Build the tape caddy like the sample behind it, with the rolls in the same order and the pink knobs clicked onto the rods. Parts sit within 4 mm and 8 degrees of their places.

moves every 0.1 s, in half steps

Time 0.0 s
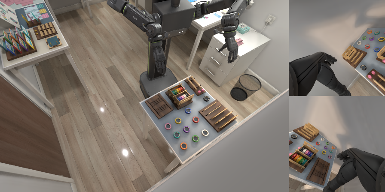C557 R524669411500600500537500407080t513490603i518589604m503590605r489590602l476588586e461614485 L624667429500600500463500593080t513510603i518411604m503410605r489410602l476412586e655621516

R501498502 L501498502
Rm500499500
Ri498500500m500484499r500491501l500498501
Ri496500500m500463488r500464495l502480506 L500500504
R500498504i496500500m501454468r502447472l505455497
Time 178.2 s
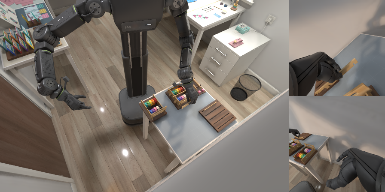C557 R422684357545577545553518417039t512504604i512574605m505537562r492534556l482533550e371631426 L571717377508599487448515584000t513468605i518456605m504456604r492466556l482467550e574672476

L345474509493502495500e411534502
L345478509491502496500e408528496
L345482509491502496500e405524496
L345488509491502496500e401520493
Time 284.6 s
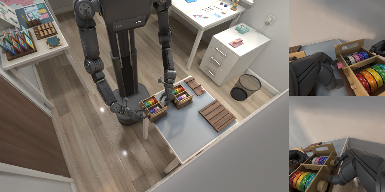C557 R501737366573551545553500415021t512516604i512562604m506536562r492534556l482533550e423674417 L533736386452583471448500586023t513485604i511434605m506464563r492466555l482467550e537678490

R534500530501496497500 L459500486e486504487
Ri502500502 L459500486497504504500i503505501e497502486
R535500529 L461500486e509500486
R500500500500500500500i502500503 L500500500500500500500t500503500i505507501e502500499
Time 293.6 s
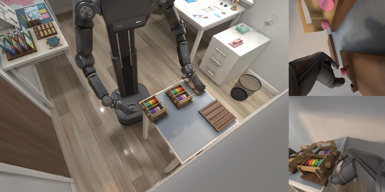C557 R487734376574550545552500415021t512516604i513562606m506536562r492534556l482533550e407676428 L613740418582558500500500600017t513482605i513440605m506463562r492466555l482467550e560668499

hold
hold
hold
hold
Lt500494500i500504501
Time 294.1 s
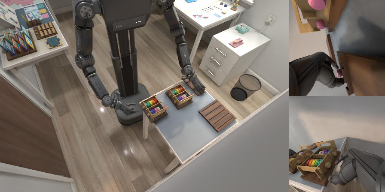C557 R487734376574550545552500415021t512516604i513562606m506536562r492534556l482533550e407676428 L613742418582558500500500600017t513482605i513440605m506463562r492466555l482467550e559669497

hold
Lt500494500i500505500
Lt500498499i500504499
Lt500494498i501508498l500500499
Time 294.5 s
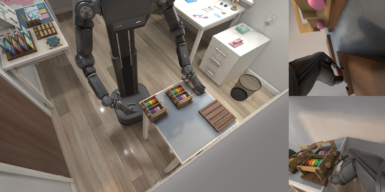C557 R487734376574550545552500415021t512516604i513562606m506536562r492534556l482533550e407676428 L613742418582558500500500600009t513475605i513445605m506463562r492466555l482467550e559669497

Lt501489497i502512497m500500497r500500498l500500498
Lt501488496i502513496
Lt501488496r500500497l501500498
Lm500500497l501499498
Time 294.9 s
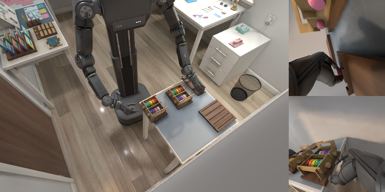C557 R487734376574550545552500415021t512516604i513562606m506536562r492534556l482533550e407676428 L613742418582558500500500600005t513473604i513448605m506463559r492466553l482467548e559669497

Lt501488497r500500498
L496486500497500504500i502512496m500500497r500500498l500500498
L490466498497498508500m500500497r500500498l500500498
L473446496491494523500t501487496r500500498
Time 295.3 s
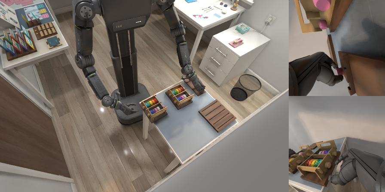C557 R487734376574550545552500415021t512516604i513562606m506536562r492534556l482533550e407676428 L612740418581559500499501600005t513473604i513448605m506463555r492466550l482466545e560668499

L450436490488488542500m500500498r500500498l500500498
L425438485483484558500i502513496m500499498r500499498
L408444483483484570500e543460530
L398452481480482574500e536466522
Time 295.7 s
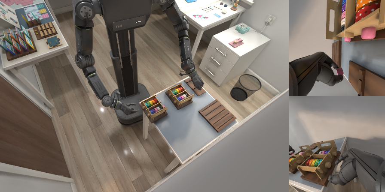C557 R487734376574550545552500415021t512516604i513562606m506536562r492534556l482533550e407676428 L602730416561579500490508599005t513473604i513448605m506462553r492466548l482466544e566663505

L394458479480482574500
L390466476480480574500t502487496r499499499l500499499
L388472475480480574500
L384478473479480576500
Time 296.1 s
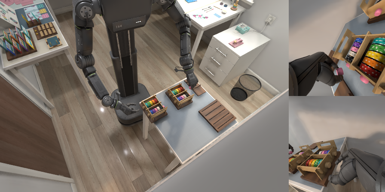C557 R487734376574550545552500415021t512516604i513562606m506536562r492534556l482533550e407676428 L582725412523597494475512596005t513473604i513449605m506462553r492465547l482466543e569660508

L380484473479480576500t502488496i501512496r500499500l500499500
L373494469478480575500
L369504465480480574500
L367518461481482571500
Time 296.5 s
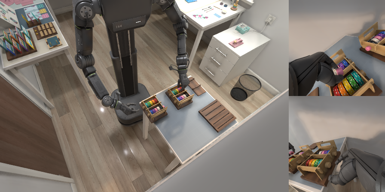C557 R487734376574550545552500415021t512516604i513562606m506536562r492534556l482533550e407676428 L560724406481597483459508591005t513473604i513448605m506462553r492464547l482465543e563664507

L366532460482482566500
R502502504 L374544458485486553500
R511506508 L388556459491490534500
R518510513 L413556467
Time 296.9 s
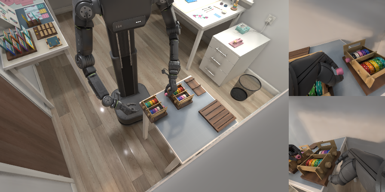C557 R488735377574550545552500415021t512516604i513562606m506536562r492534556l482533550e407676428 L538730398453584472450501586005t513473604i513448605m506462553r492464547l482465543e551672503

R524516517 L440546475497498506500
R522514516 L466530486
R515510510 L486516494
hold
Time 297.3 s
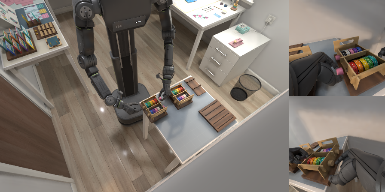C557 R491737379574550545552500415021t512516604i513562606m506536562r492534556l482533550e411677429 L530737395451582470449500586005t513473604i513448605m506462553r492464547l482465543e544675498

L498500501
hold
hold
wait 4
R505498504 L496506500499502503500
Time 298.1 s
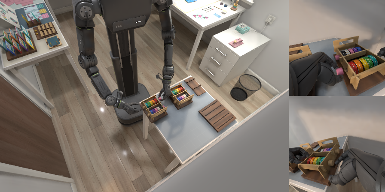C557 R492737379574550545552500415021t512516604i513562606m506536562r492534556l482533550e411677429 L530737395451582470449500586005t513473604i513448605m506462553r492464547l482465543e544676498

R508496507 L493510499497502506500
R509496509 L492510497
R508498507 L493506499497500504500
L495500498
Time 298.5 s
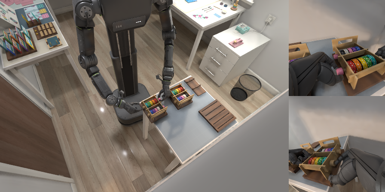C557 R493737380574550545552500415021t512516604i513562606m506536562r492534556l482533550e411677430 L528738394448580470450500586005t513473604i513448605m506462553r492464547l482465543e545675497

L494500497
L494498497
L492498497
L492498497
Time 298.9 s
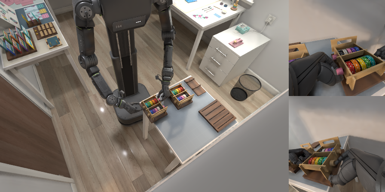C557 R493737380574550545552500415021t512516604i513562606m506536562r492534556l482533550e411677430 L527738394448580470449500586005t513473604i513448605m506462553r492464547l482465543e544676496

L492500497
L495500498
hold
hold
Lt501487496i502513495
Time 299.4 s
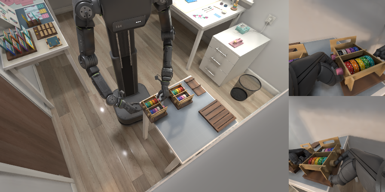C557 R493737380574550545552500415021t512516604i513562606m506536562r492534556l482533550e411677430 L527738393448580469449500586005t513473604i513449605m506462553r492464547l482465543e543676496

hold
Ri499500500
hold
hold
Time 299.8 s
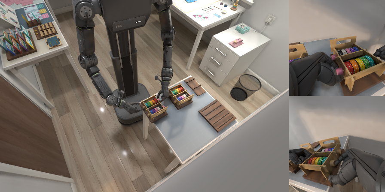C557 R493737380574550545552500415021t512516604i512563605m506536562r492534556l482533550e411677430 L527738393448580469449500586005t513473604i513449605m506462553r492464547l482465543e543676496

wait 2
Ri501500499 Li502512496
Lt501494498i501506498
L497500499500502500500t500501500i500499500
Ri500501500
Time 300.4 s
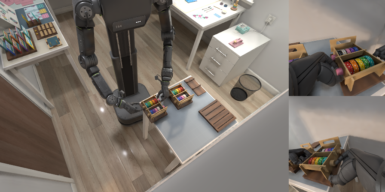C557 R493737380574550545552500415021t512516604i513562605m506536562r492534556l482533550e411677430 L526738393448580470450500587007t513475604i513447605m506462553r492464547l482465543e543676496

L500500500t500501500i500499500
Ri500501501 L505500504t500502500i500498500
Ri500500501 L511498508t500503500i500497500
L515492512501498497500t500503500i500497500
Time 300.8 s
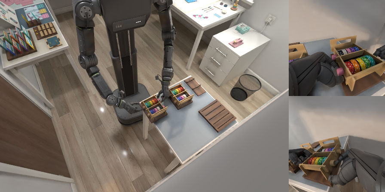C557 R493737380574550545552500415022t512516604i513563605m506536562r492534556l482533550e411677430 L528738393448580470450500587011t513477604i513445605m506462553r492464547l482465543e544676496

L519488515502498495500t500503500i500497500m500501504r500501504l500500502
L511488521m500502506r500501503l500502504
L501492527503502496500i500498500m499501507r500501505l501502505
R497498499 L489496531m499500505r500501504l500501503
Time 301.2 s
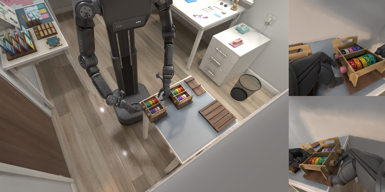C557 R493737380574550545552500415021t512516604i513563606m506536562r492534556l482533550e411677430 L529737397450582471450500587014t513479604i513442605m505464559r492466552l482467547e545675499

R495498498 L485498528500504500500r500501504
L488500520m500500502l500500501
L492498511
Lr500500501l500500501
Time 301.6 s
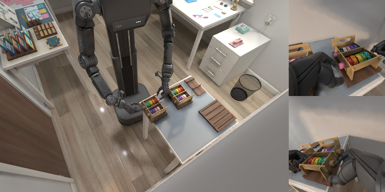C557 R493737379574550545552500415021t512516604i513563606m506536562r492534556l482533550e411677429 L527737400450582472451500587014t513479604i513441605m505464562r492466555l482467549e545675502

hold
hold
Ll501501501
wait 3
Lt500505500i500496500
R498500501 L501498502502500499500
hold
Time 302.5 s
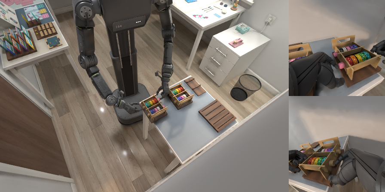C557 R493737379574550545552500415021t512516604i513563606m506536562r492534556l482533550e411677429 L527737400450582472451500587019t513483604i513438605m505464562r492466556l482467550e545675502

R501498502 L498498501
hold
R502498504
R502500504 L496500500
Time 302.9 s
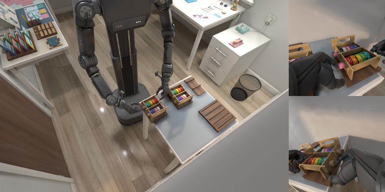C557 R493737379574550545552500415021t512516604i513563606m506536562r492534556l482533550e411677429 L527737400450582472451500587021t513484604i513437605m505464562r492466556l482467550e544675502

R505500504 L493500499
R509500509 L487500498
R515498512 L482500496
R520498517501500497500 L475498495
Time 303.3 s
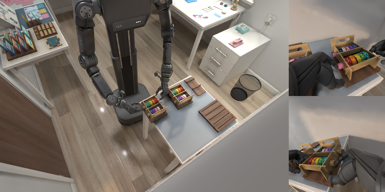C557 R494737380574551545552500414021t512516604i512563605m506536562r492534556l482533550e411677430 L526737399450582472451500587021t513484604i512437605m505464562r492466556l482467550e543675502

R525500521 L469500493
R529500525 L463498490
R535500529 L458498488i502503501
R536500531502494499500i502499501 Li503505501
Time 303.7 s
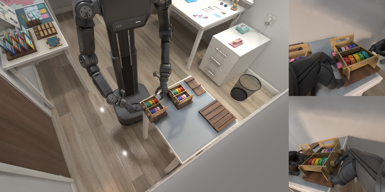C557 R494737380575551542549500413021t512516604i511563604m506536562r492534556l482533550e411677431 L525737400453583472449500586023t513484604i511433605m505464562r492466556l482467550e539676503

L460500489i503507501
Li504509501
R535504527i503498502 L466500486i504511501
R526504520 L477500487i505513500
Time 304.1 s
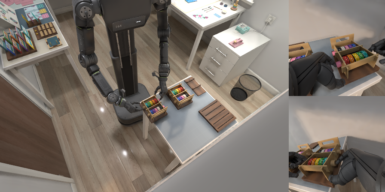C557 R494737380575552541548500412022t512516604i511565604m506536562r492534556l482533550e411677432 L524737401453584471447500585026t513484604i510428606m505464562r492466556l482467550e536676504

R515502512i503496502e511498483 L492496489i505517500
R505500504 L503496492i506520499
R497502499i504495501 L512496496i505519498
R492500497i504495500 L513498502
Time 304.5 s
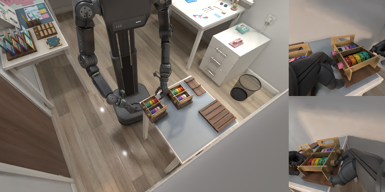C557 R494737380575550543550500413022t512516604i512564606m506536562r492534556l482533550e411677430 L526737400451583472449500586019t513484604i513441605m505464562r492466556l482467550e540676503

R489500497 L513498504i503508498
R489498497 L513498495i502502499
R488498495i499501500 L513498486498500501500i499494501
Ri498502499 L515500476i498490502
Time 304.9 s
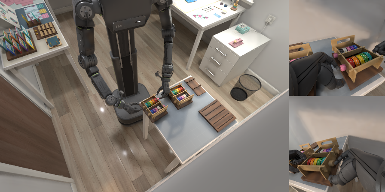C557 R492737379574550545552500414020t512516604i515560606m506536562r492534556l482533550e411677429 L528737399450582472451500587016t513484604i515447604m505464562r492466556l482467550e545675501

L513500473500496500500i497491501
Ri499502500 L503500476
L493498483
L485498490i500499500
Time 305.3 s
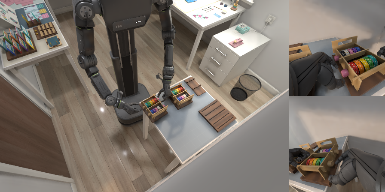C557 R492737379574550545552500415021t512516604i513563606m506536562r492534556l482533550e411676429 L529737395451582471449500586021t513484604i513438605m505464562r492466556l482467550e544675498

L485498492
hold
hold
hold
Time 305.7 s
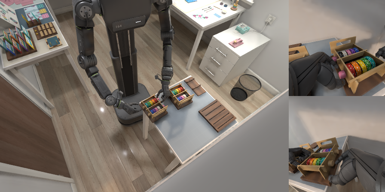C557 R492737379574550545552500415021t512516604i513563606m506536562r492534556l482533550e410676429 L528737393451582471449500586021t513484604i513438605m505464562r492466556l482467550e542676497

hold
hold
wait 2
R502500504500494500500 L497500508498496501500
R505498504500488500500 L498500517498492501500
